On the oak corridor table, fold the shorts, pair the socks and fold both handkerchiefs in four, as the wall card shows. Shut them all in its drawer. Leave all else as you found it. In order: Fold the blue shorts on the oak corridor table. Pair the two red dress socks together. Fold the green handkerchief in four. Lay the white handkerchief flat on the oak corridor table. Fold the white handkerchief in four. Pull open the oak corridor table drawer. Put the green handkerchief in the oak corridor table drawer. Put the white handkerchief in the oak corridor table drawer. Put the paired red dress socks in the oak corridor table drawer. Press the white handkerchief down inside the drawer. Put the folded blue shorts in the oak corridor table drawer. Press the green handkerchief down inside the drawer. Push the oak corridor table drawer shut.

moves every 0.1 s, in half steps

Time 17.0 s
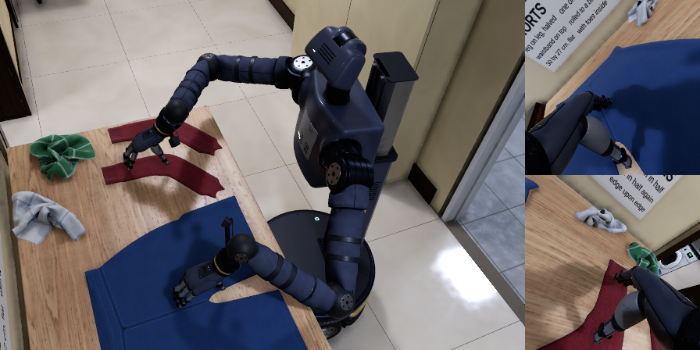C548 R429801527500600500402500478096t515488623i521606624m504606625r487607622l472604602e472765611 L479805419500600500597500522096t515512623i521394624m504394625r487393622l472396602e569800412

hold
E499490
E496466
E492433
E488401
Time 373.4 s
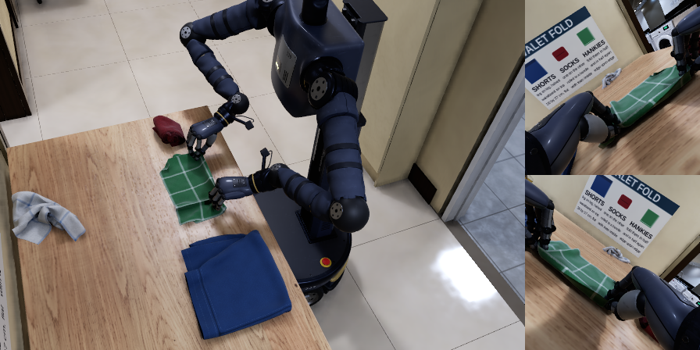C548 R467806543468588466427454449000t513540624i522548625m503548625r488547622l472549609e457753638 L485805498453588502587546516000t514462625i522449626m505450626r487453622l473451609e569741439

R509502504 L509502505499500502500
hold
R500500500
hold
Lt505464482m500509495
R501500503t504521490i498490495m501498497r499505501l499505501 L501500498t504475489i498512495m499503497r500495500l498495501
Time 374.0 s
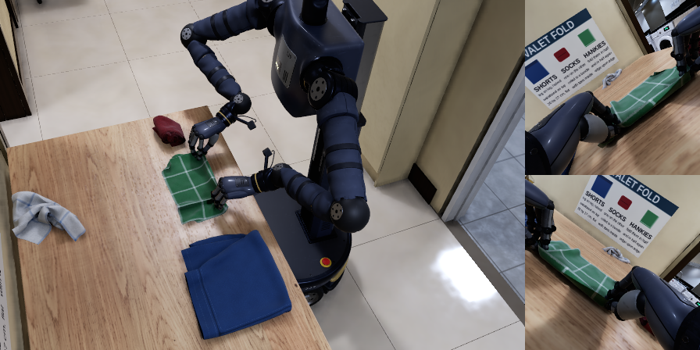C548 R468806544468588466427454449000t513540624i522548625m503548625r488547622l472549609e457754638 L486806499452588502587547516000t514462625i522449626m505450626r487453622l473451609e569741439

Rt503502498i499507500m500511500r500510500l500512501 L503500499t502496496i499496499m499490500r500488500l498486501
R503500503t502487500i500517501m500519501r499522502l500517500 L504500500t501512499i500486500m500485500r500481500l499478501
Rt502484501i500519500m501515500r500515500l501516500 Lt501515500i500484500m500487500l501484500
R503500503t501484502i500515500m501511500r500510499l501508499 L504500500t500516501i500485500m500489500r500490500l501493499
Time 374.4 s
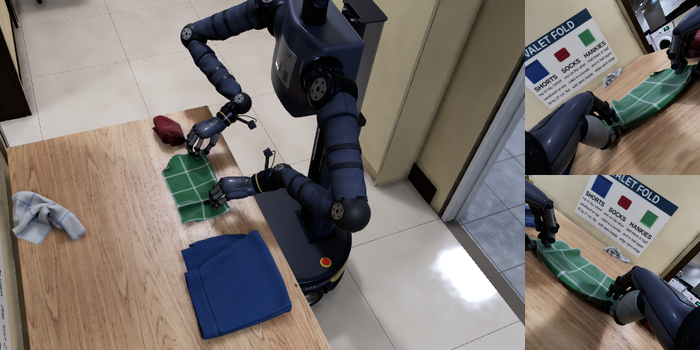C548 R468806544468588466427454449018t515531624i521563626m503565625r487566623l472566610e457754638 L487806499452588502587547516017t515469624i521437626m504437625r487436622l471431611e570741439

Rt500494501i500506500m501504500r500503499l501505500 Lt500506500i500494499l501498499
Lm500497500
Ri500499500r500501500l500502500 Li500501500
hold
hold
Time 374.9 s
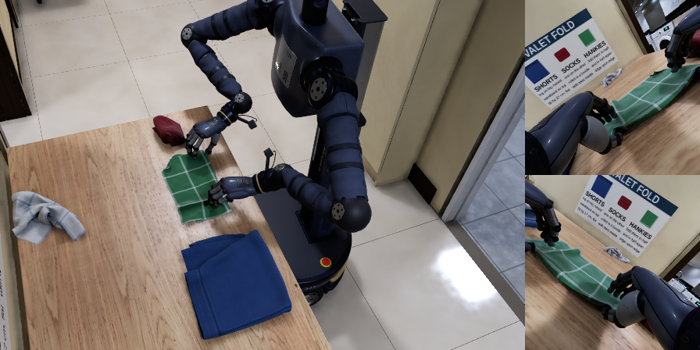C548 R468806545468588466427454449028t515526625i521569625m504569625r487569622l473571609e457754638 L487806499452588502587547516029t515475624i521432625m504431625r487432622l472429610e570741439

R509484505501496498500t500490500i500507500m500507500r500508500l500508500e493486502 L510484502500504496500t500509500i500491500m500491500r501490500l500490500
R515468510504492495500t500479499i500516500m500515500r500515500l500516500e486472508 L520468504501508492500t500516500i500484500m500485500r501488500l500484500
R515460512509488493500t500484500m500514500r500515500 L519458501500512489500m500486500r501488500
R508460512510484491500t500492500 L515460499499518487500r500491500
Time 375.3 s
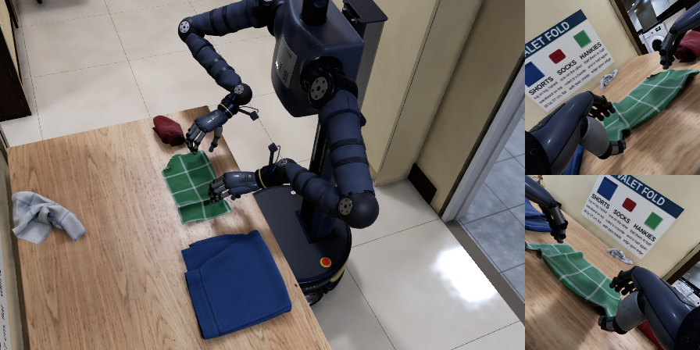C548 R471799547473591467429459443059t515509624i521583626m504583625r487583622l473586609e455749640 L491799499458591505591541509057t515489624i521417625m504417625r488419622l472414610e573734437

R501464509511480494500r500503500 L508464497496524488500
R497468507512476496500t500501500 L501468492494528489500
R494472504512474496500e479432520 L499472491494530489500
R494474504512472496500 L499474491494530489500
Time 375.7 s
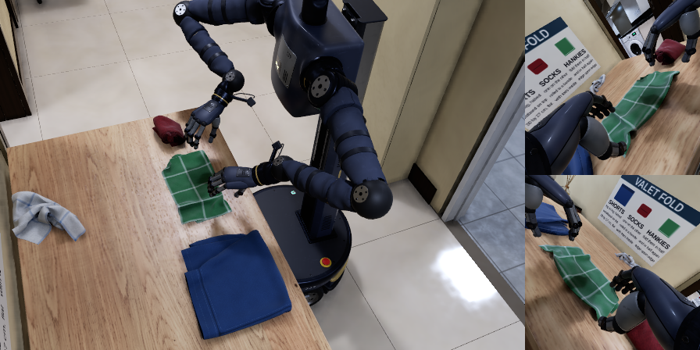C548 R471793548482594472440467428060t515509624i521584625m504584625r487585622l473586609e451737645 L492793498468594508594533489060t515491624i521416625m504416625r488415622l472413610e578723436

R492476503512472496500 L497476490494528489500
R492476503512474496500 L493478491494528489500
R490478503511474498500 L491480490493530491500
R489482500511474498500 L488482487493530491500
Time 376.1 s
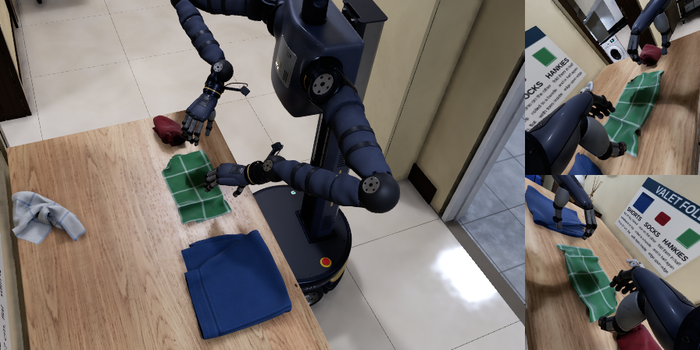C548 R469788549489597477455475414060t515509624i521584625m504584625r487585622l473586609e449723648 L491789495477597509591525467060t515491624i521416625m504416625r488415622l472413610e581717436

R486486499512476496500 L484484485493528491500
R484486498512476496500e494432493 L481486488495526490500e494502498
R483488495512476496500e495428485 L479488488495528490500e477506493
R479490494512474496500e496428481 L476492484494530489500
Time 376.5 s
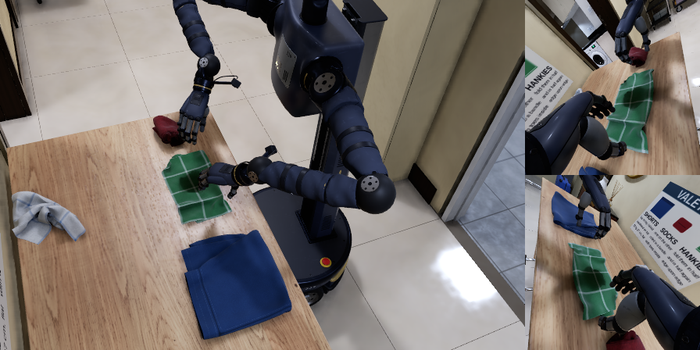C548 R466786549495599485471484406060t515509624i521584625m504584625r487585622l473586609e448709647 L486786492485599508584517448060t515491624i521416625m504416625r488415622l472413610e578717435

R477492493510476497500e499430476 L469490481493528491500
R477494493510478497500 L472496485495524490500
R481496495507484498500 L475496488497520492500
R485498494505488498500 L480498490497514497500
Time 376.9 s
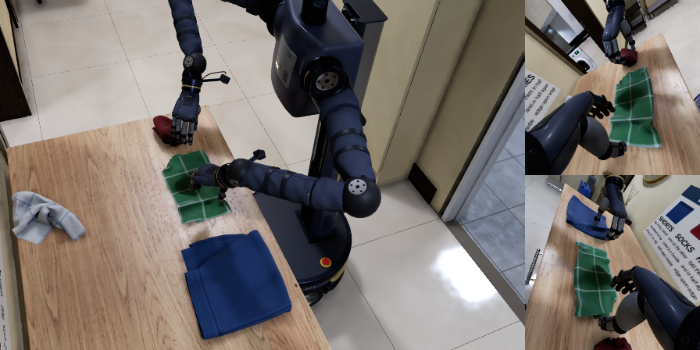C548 R462785548498599490485490402060t515509624i521584625m504584625r487585622l473586609e448696641 L481785489493599507575510435060t515491624i521416625m504416625r488415622l472413610e570720434

R493498497 L489500496496508499500
R498498499502498501500 L496500499
hold
hold
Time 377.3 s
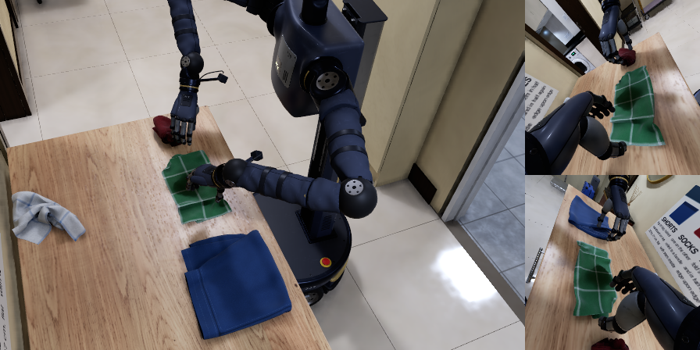C548 R461785547499600491487491401060t515509624i521584625m504584625r487585622l473586609e448692639 L480785488493600506574509433060t515491624i521416625m504416625r488415622l472413610e568720434

hold
Rt508504501i500506500m500502500
Rt536523497i502524496m500515501r500507500l499502499
Rt553547483i503539487m500537498r499525498l497507498
Rt545566465i505547476m500557484r497545487l492522490
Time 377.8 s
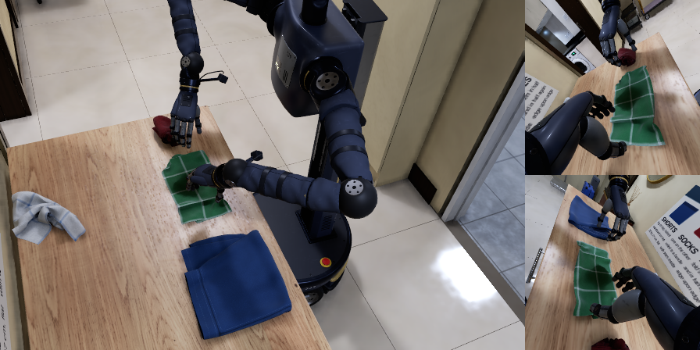C548 R461785547499600491487491401060t551530622i523608621m504601627r487594622l472589608e448692639 L480785488493600506574509433060t515491624i521416625m504416625r488415622l472413610e568720434

Rt509571454i503531481m500546481r496547479l490529482
Rt486552464i502515488m500529480r497532480l491526480
Rt489523482i501505495m500511490r498513490
Rt494506497i498496503m500503498r499504496
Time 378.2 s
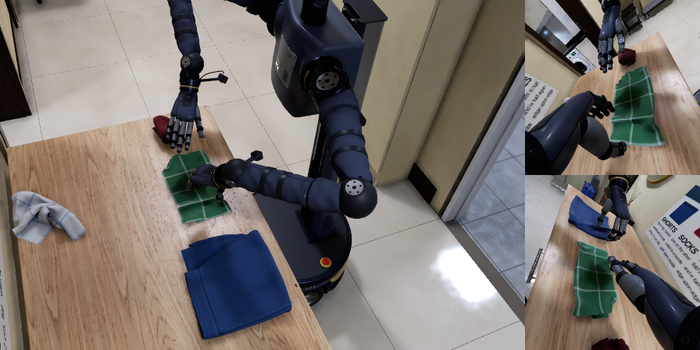C548 R461785547499600491487491401029t561601575i526639602m504650605r483642601l461620588e448692639 L480785488493600506574509433060t515491624i521416625m504416625r488415622l472413610e568720434

Rt499491508i492472520m500477515r500487510l500498502
Rt491477513i490439527m500423516r503443520l503474516
Rt479464510i493426518m502400480r506407494l512433509
Rt466457498i499441504m502424452r506419459l516424477
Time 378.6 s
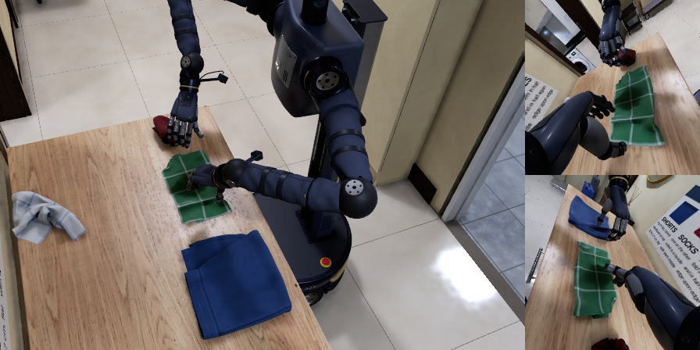C548 R461785547499600491487491401000t557588586i516584628m503574619r484582619l466590604e448692639 L480785488493600506574509433060t515491624i521416625m504416625r488415622l472413610e568720434

Rt467458496i502465496r506458448l512448459
R500500500t469458495i501483497m501495481l507484465
Rt472459492i500491498m501500495l503499489
Rt472458490i499493498r500499497l501500495 Lt500501500i500499500m500499500l500499500
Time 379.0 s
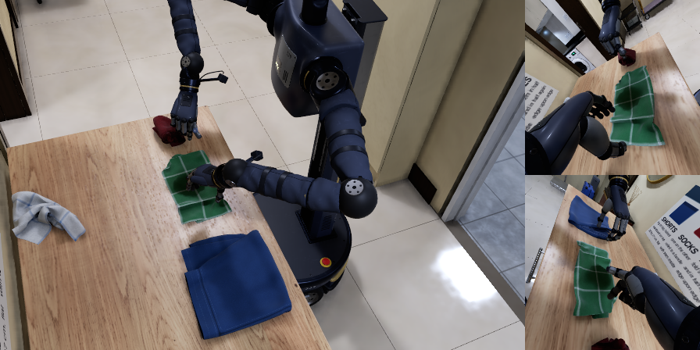C548 R461785547499600491487491401000t552587590i516557627m506544575r490540567l478539562e448693639 L480785488493600506574509433060t515491624i521416625m504416625r488415622l472413610e568720434

R495500502t473458490i499491498m500500499 L501500513501506498500t500505500i500495500m500495500r500495500l501498500
R490502505500502500500t487457485r500500499 L503504531499512497500l501498499
R483504504500504500500t488466495 L503508548496518499500l500496499
R479510505500504500500t495489499 L503514557496522499500
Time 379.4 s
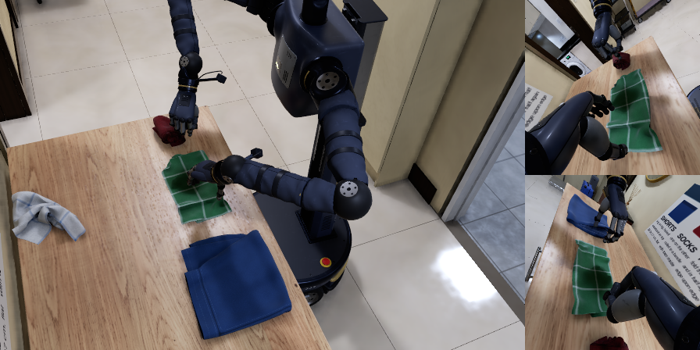C548 R459785548499600491485491401000t531555582i518541622m506544574r490540566l478538560e448693639 L480786494495600505568507427069t515496624i521411625m504411625r488410622l473411609e564722434

R479514505500504500500t495490500i496508502 L503520559497526497500
R481518505500506500500t495490501i496510502 L500526556495526496500
R486520503500506500500t495490501i495510503 L499530551495526496500
R489522502500506500500t494489502i495512504 L496530548497526497500
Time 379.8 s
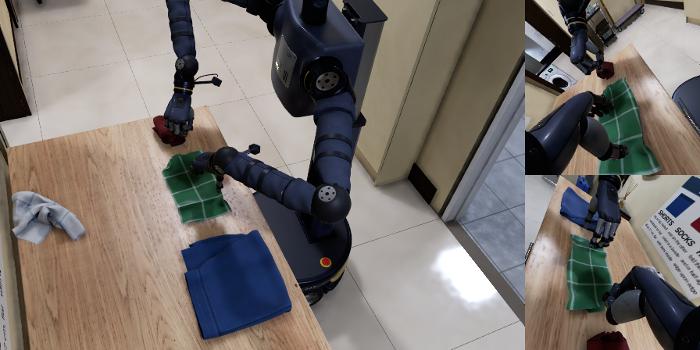C548 R455789549498600491482491402000t532553581i519539621m506544574r490540566l478538560e447696641 L481791506498600503553503415070t515496624i521411625m504411625r488410622l472408608e553728435

R493524502500504500500t494488502i495513501 L493532545496524499500e444522512
R496526500500504500500t494488503 L491536539496524499500
R497528501500504500500i494514501 L490536532496516499500
R499532502t497496500i497505500 L491536524
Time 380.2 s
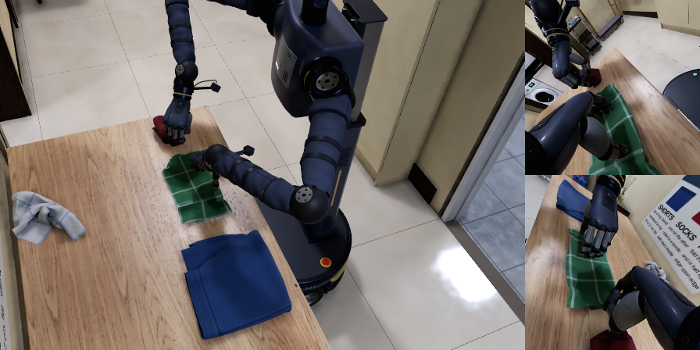C548 R454794549498600492479491403000t526542584i517550622m506544574r490540566l478538560e447702641 L479798515500600500539500408070t515496624i521411625m504411625r488410622l472408608e542733438

R499530502t497499499i497501500 L493532517500502500500
R500524500t498500498 L496524511
R501514498t498501498 L498514506
hold
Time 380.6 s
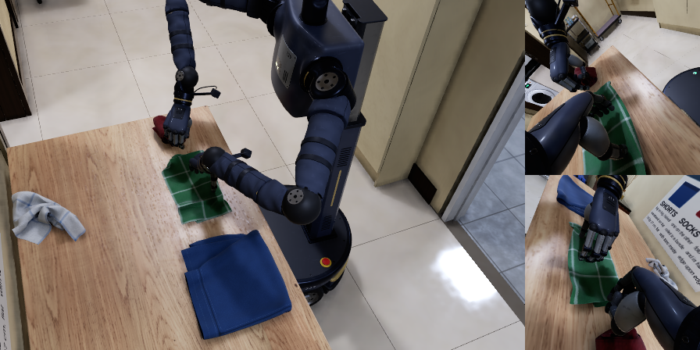C548 R454800549498600492478492403000t523542582i517552622m506544574r490540566l478538560e446708641 L478804517500600500538500407070t515496624i521411625m504411625r488410622l472408608e539737440

Rt499501499
Rt499501499 L502500501
hold
R498500489t499501500
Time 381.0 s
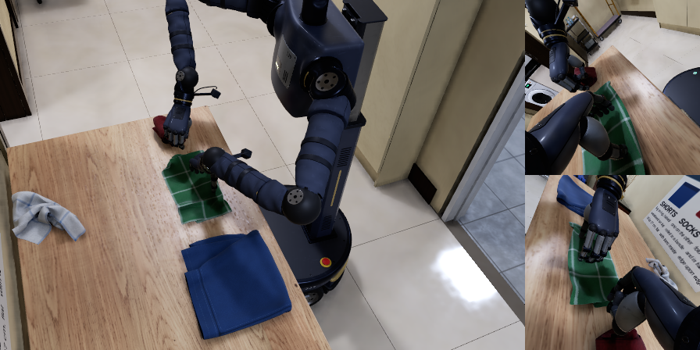C548 R454800549498600492478491403000t522543581i517552622m506544574r490540566l478538560e446708641 L478804517500600500538500407070t515496624i521411625m504411625r488410622l472408608e539737440

R493500467 L500502500
R490502449t500501500 L501504498
R489504440e492498439 L500506496
R488504442e494498438 L501508496
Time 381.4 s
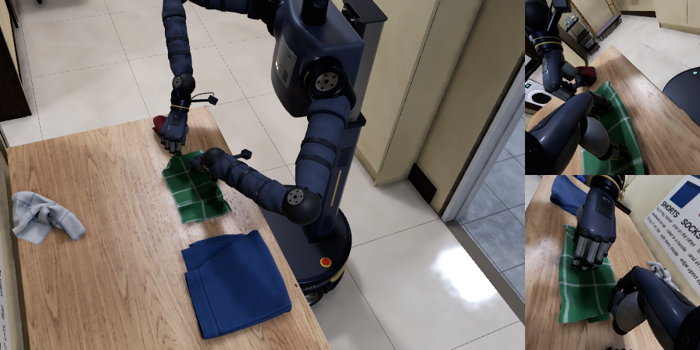C548 R452800540499600492478492403000t522544581i517552622m506544574r490540566l478538560e445708632 L478805517500600500538500407070t515496624i521411625m504411625r488410622l472408608e539737440

R489506451e497502447 L501508498
R493508467e499508465 L500508500
R495510481t499500499e499510480 L499510502
R495516490e499518491 L499510502
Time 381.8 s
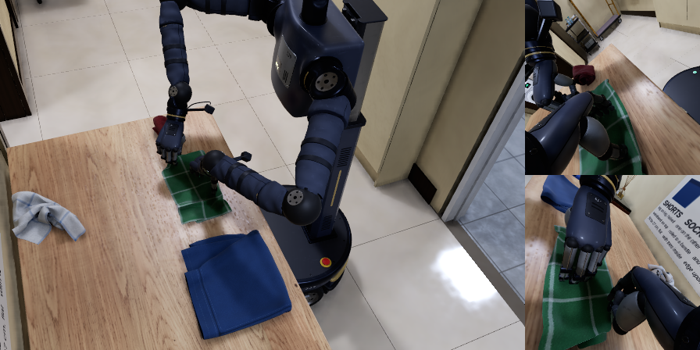C548 R450802532498600492478492403000t522544581i517552622m506544574r490540566l478538560e444708623 L478807517500600500538500407070t515496624i521411625m504411625r488410622l472408608e539737440

R500526496e499526497 L500510500
R501526498 L500508500
R500522500
R500514500 L503504499
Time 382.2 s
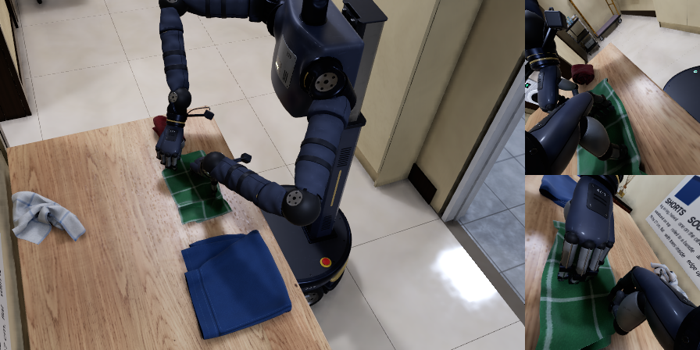C548 R450807531498600492478492403000t521544580i517552622m506544574r490540566l478538560e444714622 L478808517500600500538500407070t515496624i521411625m504411625r488410622l472408608e539738441

hold
R500502500
hold
hold
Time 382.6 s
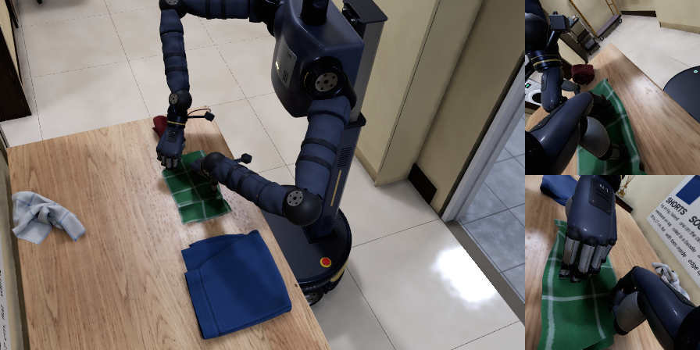C548 R450808531498600492478491403000t521544580i517552622m506544574r490540566l478538560e444715622 L478808517500600500538501408070t515496624i521411625m504411625r488410622l472408608e540738440

R495500502
R489500506
R484500509
R479500511 Lt500500501
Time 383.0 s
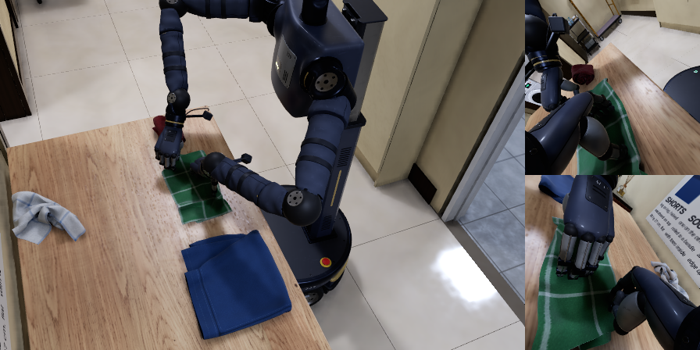C548 R448808532498600492478491403000t521544580i517552622m506544574r490540566l478538560e444714623 L478808517499600500538501408070t515496624i521411625m504411625r488410622l472408608e540738440

R477498510
R474498511 L500504500m501499501
R476500512i498499500
R476502512i498498500 L501504498i500501500m500500501r500504500l500504501
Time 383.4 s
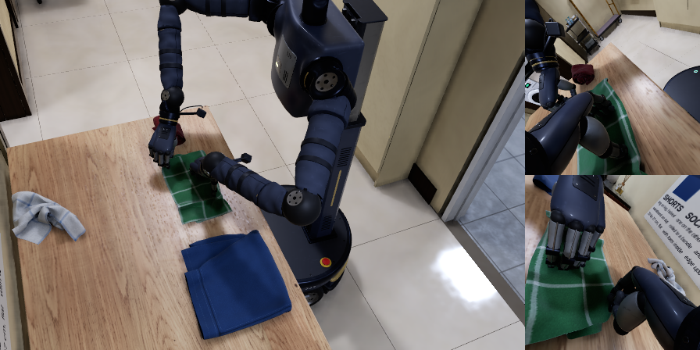C548 R443808535498600492478491403000t521544580i517552623m506544574r490540566l478538560e444712624 L478808517500600500538500408070t515496625i521411625m504411625r488410622l472408608e539738440

R477500510i499498501 Lt500495500i500503500m500502500r500506500l500506501
R474500511 Lt500491500i500506500m500503500
R474500511i499498500 Lt500490500
R477500510i500498500 L500504500t500493500m500503500r500503500l500502500
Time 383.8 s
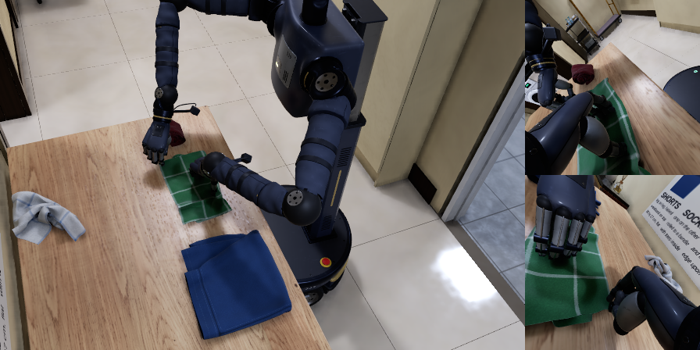C548 R438808537498600492478491403000t521544580i517550624m506544574r490540566l478538560e444710625 L478808517500600500538500408062t515491625i521416625m504413625r488416622l472414609e540738440

R477502510i500498500 Li500502500m500504500r500504500l500504500
R477500510 Lt500499500i500502500m500504500r500505500l500505500
R479500511i500497500
R479500509i500498500 Lt500500499r500503500l500502500
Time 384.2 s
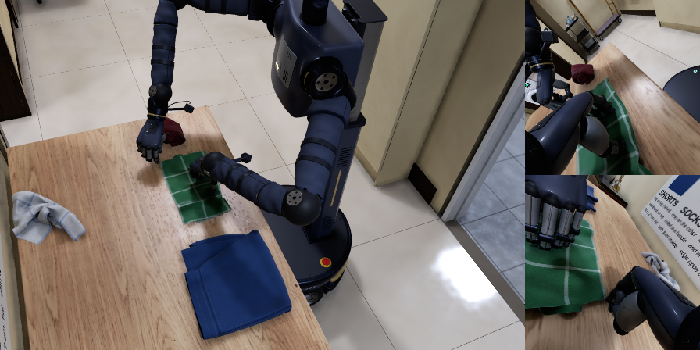C548 R433808539498600492478491403000t521544580i517548624m506544574r490540566l478538560e444708625 L478808517500600500538500407057t515489625i521418625m504416625r488421622l472419609e539738441

R484502507i501496499
R490500505i500501500 Lm500502500r500502500l500502500
R493500502 Li500502500r500502500
Ri500501501 Lm500502500l500502500
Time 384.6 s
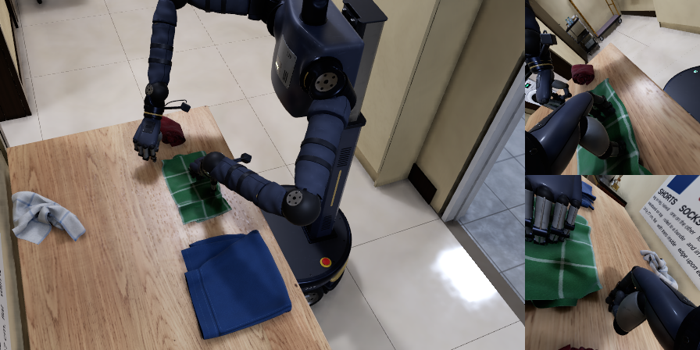C548 R430808541498600492478491403000t521544580i518547624m506544574r490540566l478538560e444707624 L478808517500600500538501407057t515489624i521418625m504417625r488423622l472421609e539738441

R500500500i500501501 Lm500502500
hold
Lm500502500r500501499
R506488500
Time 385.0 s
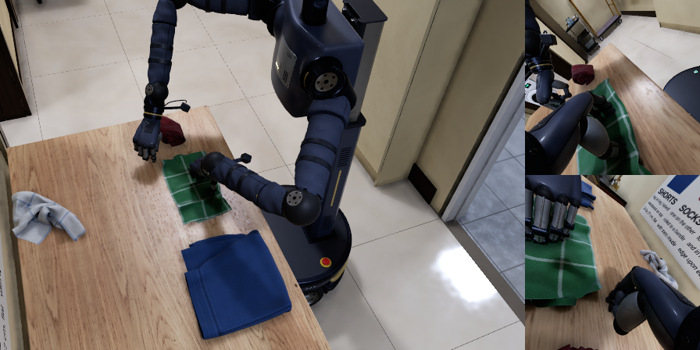C548 R430808541498600492478491403000t521544580i518548625m506544574r490540566l478538560e444707624 L478808517500600501538501407056t515490624i521419625m504418625r488424622l472422609e539738441

R514470503
R517458505 Ll500501500
R520456504
R514470503
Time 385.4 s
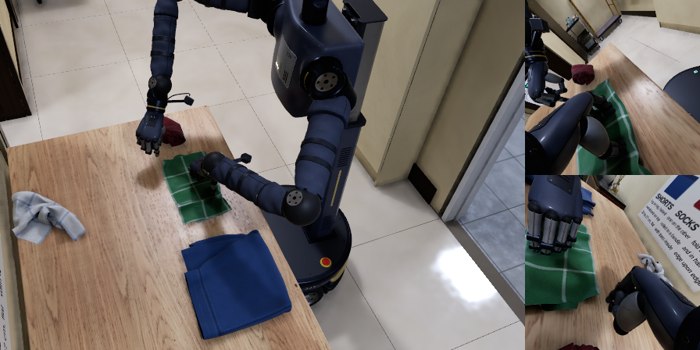C548 R434801541498600491478491403000t521544580i518548624m506544574r490540566l478538560e445700627 L478808517500600501538501407056t515490624i521419625m504419625r488425621l472423609e539738441

R506488502
R502498501
hold
R500500500
hold
R504500501
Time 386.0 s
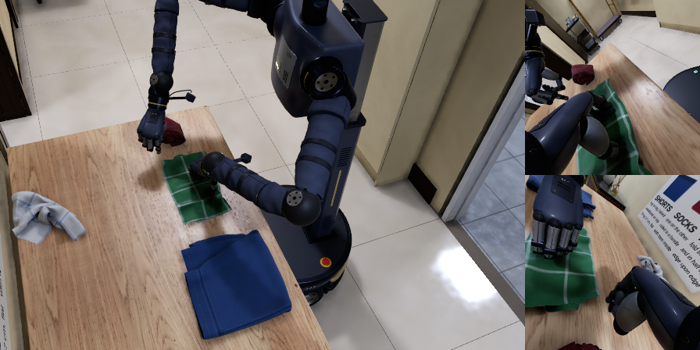C548 R435799542498600492478491403000t521544580i518548624m506544574r490540566l478538560e445699627 L478808517500600501538501407056t515489624i521419625m504419625r488425621l472423609e539738441

R515502506
R528504511
R538504513
R542506514
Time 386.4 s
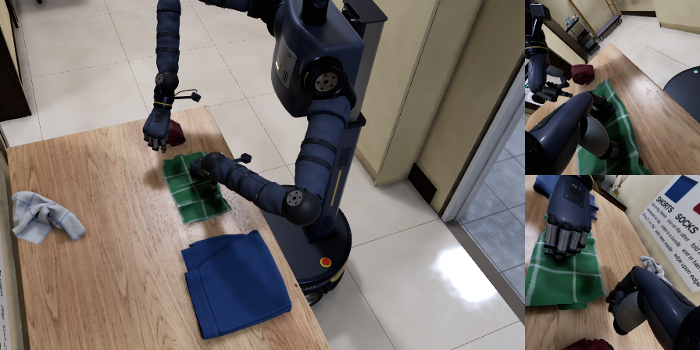C548 R440799543498600492478491403000t521544580i518548624m506544574r490540566l478538560e445702632 L478808517500600501538501407056t515489624i521419625m504419625r488425621l472423609e539738441

R541510512
R535514509
R528518506e500528511
R521522506e500526506
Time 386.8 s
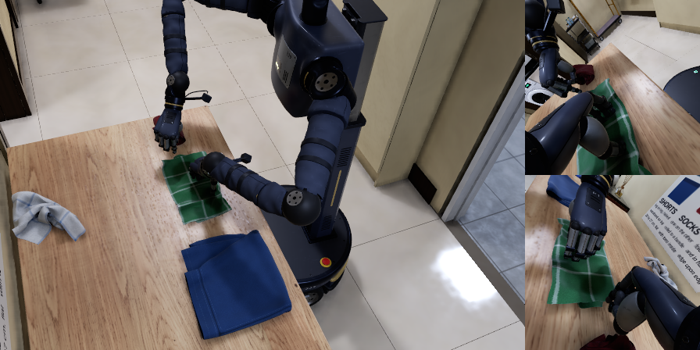C548 R447802546498600492478491403000t521544580i518548624m506544574r490540566l478538560e445708637 L478808517500600501538501407056t515489624i521419625m504419625r488425621l472423609e539738441

R516526504
R510528502
R504524500 Lt500499500r500501500
R501516498
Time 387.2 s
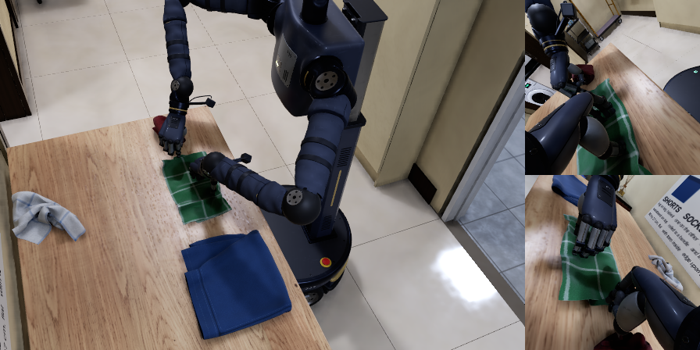C548 R450808546498600492478491403000t521544580i518548624m506544574r490540566l478538560e445714637 L478808517500600500538501407055t515489624i521419625m504419625r488425621l472423609e539738441

R498508499 Li500501500
Lm500501500
hold
R500502500
R499502497i499502500
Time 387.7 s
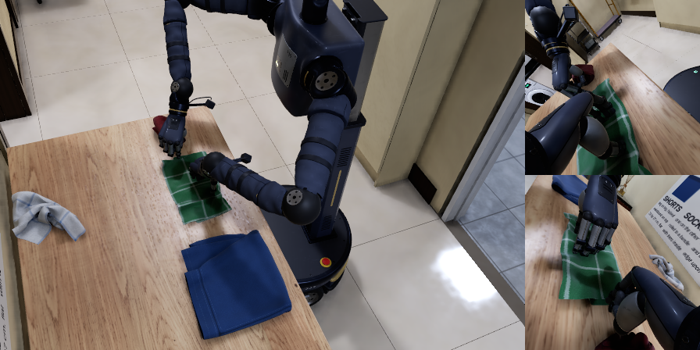C548 R450808546498600492478491403000t521544580i518547624m506544574r490540566l478538560e445714637 L478808517500600500538501407055t515489624i521419625m504419625r488426621l472423609e539738441

R495502496
R489502496
R485500494
R481500493
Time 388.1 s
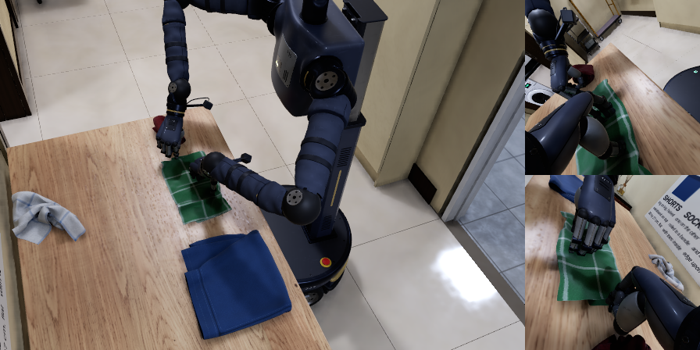C548 R447809545498600492478491403000t521544580i518545624m506544574r490540566l478538560e445714636 L478808517500600500538501407055t515489624i521419625m504419625r488426621l472423609e539738441

R479500492
R480500492i499504501
R480500492
R481500493
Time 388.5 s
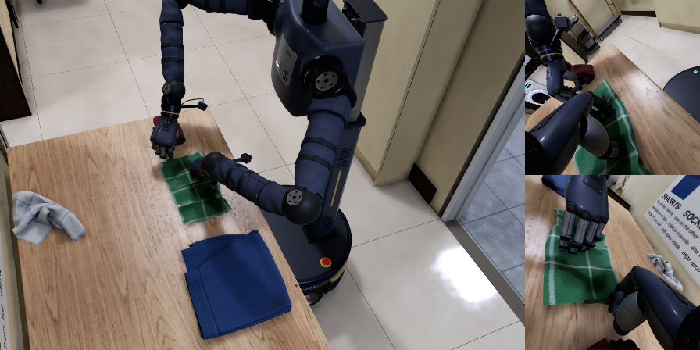C548 R443809543498600492478491403000t521544580i518546624m506544574r490540566l478538560e445712633 L478808517500600500538501407055t515489624i521419625m504419625r488426621l472423609e539738441

R481500493i499505502
R481500493i499503501
R481500493
R485500494i499503501
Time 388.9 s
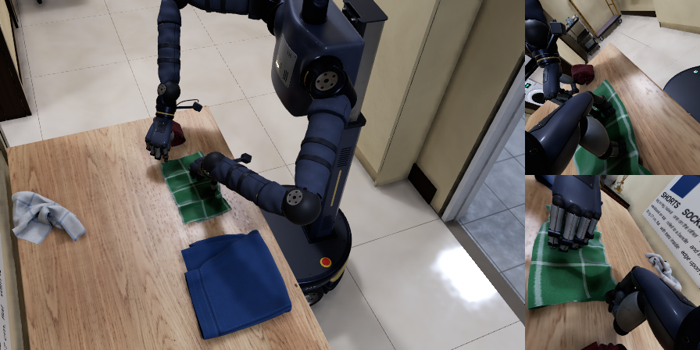C548 R439809542498600492478491403000t521544580i517547624m506544574r490540566l478538560e444711630 L478808517500600500538501407055t515489624i521419625m504419625r488426621l472423609e539738441

R489500496
R493502497
hold
hold
Ri500501500
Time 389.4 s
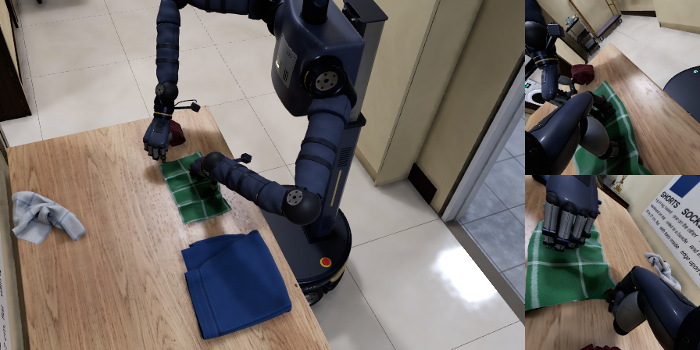C548 R438808541498600492478491403000t521544580i517549625m506544574r490540566l478538560e444710629 L478808517500600500538501407055t515489624i521419625m504419625r488426621l472423609e539738441

hold
R498486495502494501500
R496464488503484499500
R496448481504478500500i500499500 Li500501500l500501500
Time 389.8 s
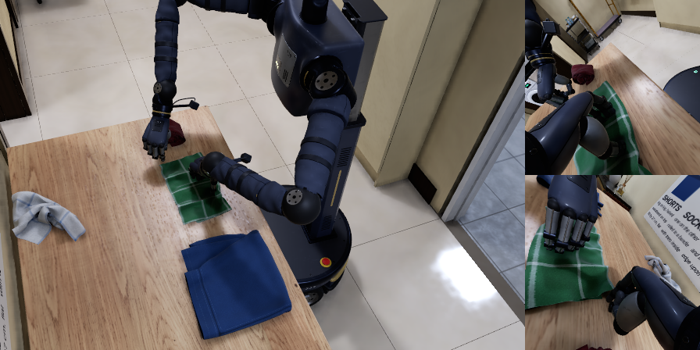C548 R438805540499600492484492402000t521544580i517549625m506544574r490540566l478538560e444704625 L478808517500600500538500407054t515489624i521420625m504420625r488426621l472423609e539738441

R496446481504476500500 Li500501500
R498462489504484500500i500498500
R497484497
R499498502500498500500 Lt500499500m500501500
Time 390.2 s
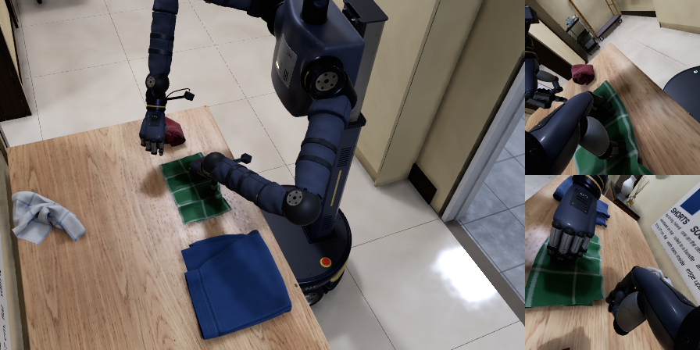C548 R437797538499600495495495400000t521544580i517547624m506544574r490540566l478538560e447690615 L478808517500600501538501407054t515488624i521419625m504420625r488426621l472424609e539738441

hold
Li500501500
R501500496t500501504i499507502m500500502 Li500501500r500501500
Rt499497521i498519504m499501515r500499508l500499502
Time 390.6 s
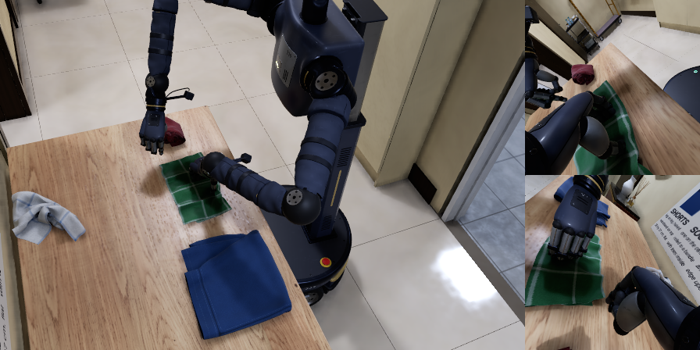C548 R437797538499600494496494400000t521544581i517547624m506544574r490540566l478538560e447691615 L478808517500600500538500407053t515488624i521420625m504420625r488426621l472424609e539738441

Rt497478540i500543504m498519538r499502529l501497518
Rt495455538i501548500m498549546r498531552l498516542
Rt496451522i503537498m499558533r498558546l493551544
Rt498465504i502521496m500544512r499558524l492564523
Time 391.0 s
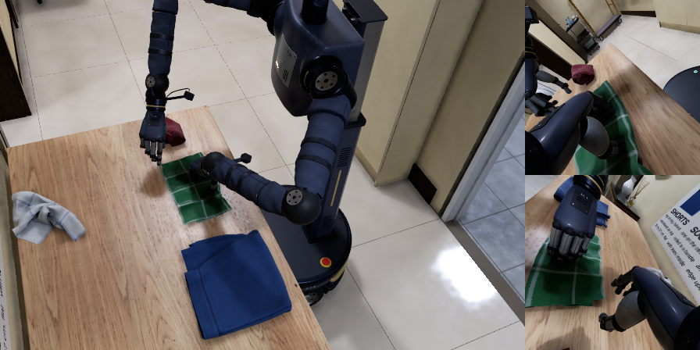C548 R437797538499600495496494400070t516505625i518594627m504586624r488567619l476554603e447691615 L478808517500600500538500407053t515488624i521420625m504420625r488426621l472424609e539738441

Rt499483498i503512497r499538503l497544502
Rm500507499r500517498l500521493
Rm500502500l501509496
Rl500506497
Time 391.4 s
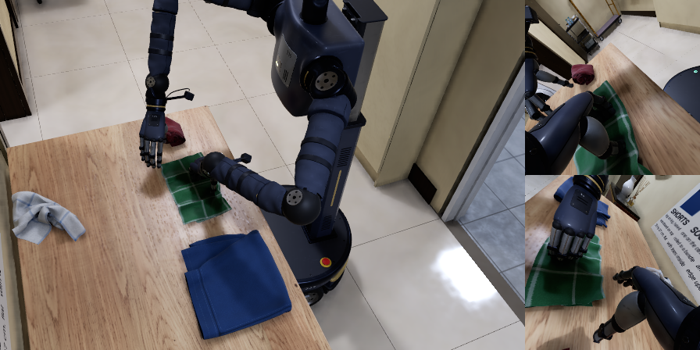C548 R437797538499600495496494400096t515488623i521605624m504606625r488606622l472602603e447691615 L478808517500600500538500407053t515488624i521420625m504420625r488426621l472424609e539738441

R499500502
Rt500510501i500494501m500494500r500494500l500496502 L501498498
Rt500516501i500488501m500488500r500488500l500491505 L501482498t500501500i500499500m500499500r500496501l500497500
R500498500501502498500t500515501i500489501m500488500r500489500 L500466500500498500500t500503500i500496500m500496500r500491501l501494500
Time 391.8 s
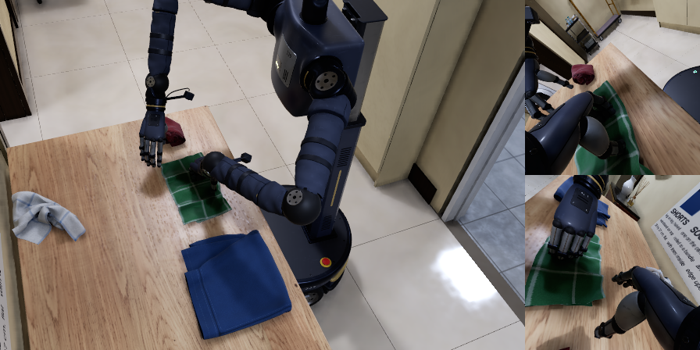C548 R437797538499600495496494400087t515497624i520598626m504600625r488600622l472600604e447691616 L478807517500600500538500407052t515488624i521421625m504420625r488426621l472423609e540737440

R500496500501506498500t500511500i501492499m500488500r500489500l501494503 L500464500500492500500t500504500i500494500m500494500r500489500l501492500
R500496500500510500500i501492499m500490500r500490500l501491503 L501474498500484500500l501494500
R502500501502516501500t500507500i500499500m500499500r500495500l501495502 L498486493500476500500
R503502499503520499500t500501500i499500500m500499500r499500500l500496501 L496494488500470500500l500497500
